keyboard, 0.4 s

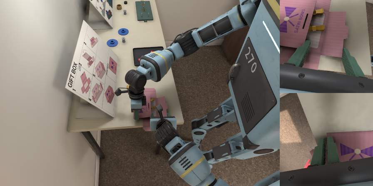R -11 774 375, 1 93 -37, -3 37 93, 6. L 106 777 380, 0 69 72, 100 -3 3, 67. Base. Camera 1574, 1 83 55, 100 -1 0

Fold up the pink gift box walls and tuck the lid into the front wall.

R> d2 r14 z2 L> s1 x3
